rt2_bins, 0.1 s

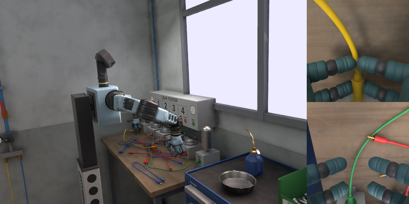R 355 -357 103, -1 0 -100, 1 100 0, 23, tips 19 -20 109, 19 20 109, -19 20 109, -19 -20 109. L 447 523 24, -4 0 -100, 2 100 0, 0, tips 19 7 107, 19 -9 107, -19 -11 107, -19 12 107. Base. Camera -317 -1503 674, 42 89 -17, 89 -44 -7

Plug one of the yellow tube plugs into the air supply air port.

0 128 128 128 128 128 128 201 128 128 128 128 128 128 128 128 128 128 128 128 130 127 128 129 129 128 255 128 128 128 128 128 128 128 128 128 128 128 128 128 128 128
